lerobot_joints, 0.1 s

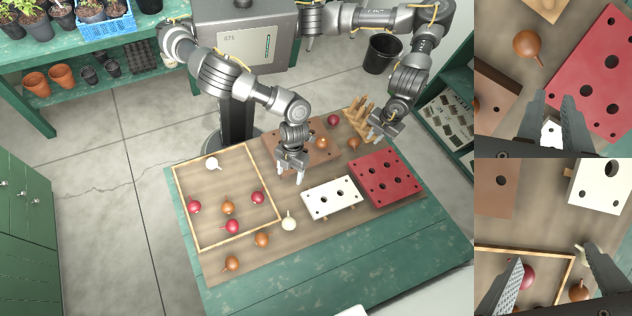R joints 113 -15 -121 78 -58 13 -124, 570 76 148, 28 2 -96, 74 64 23, 69. L joints 124 53 -129 107 -73 15 84, 485 419 168, 0 0 -100, 83 56 0, 19. Torso joints 780. Base. Camera 961 -182 1068, -47 8 -88, 17 98 0
{"right_j1.pos": 112.9, "right_j2.pos": -15.5, "right_j3.pos": -120.7, "right_j4.pos": 77.7, "right_j5.pos": -58.3, "right_j6.pos": 12.6, "right_j7.pos": -124.3, "right_grip.pos": 62, "left_j1.pos": 123.6, "left_j2.pos": 52.7, "left_j3.pos": -129.0, "left_j4.pos": 107.1, "left_j5.pos": -73.4, "left_j6.pos": 15.5, "left_j7.pos": 83.7, "left_grip.pos": 17, "t1.pos": 779.5, "forward.pos": 0.0, "left.pos": 0.0, "turn_left.pos": 0.0}

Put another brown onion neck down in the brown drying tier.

{"right_j1.pos": 112.9, "right_j2.pos": -15.8, "right_j3.pos": -120.6, "right_j4.pos": 77.4, "right_j5.pos": -58.5, "right_j6.pos": 12.8, "right_j7.pos": -124.2, "right_grip.pos": 62, "left_j1.pos": 123.7, "left_j2.pos": 53.2, "left_j3.pos": -129.1, "left_j4.pos": 107.2, "left_j5.pos": -73.4, "left_j6.pos": 15.4, "left_j7.pos": 83.4, "left_grip.pos": 17, "t1.pos": 779.5, "forward.pos": 0.0, "left.pos": 0.0, "turn_left.pos": 3.0}
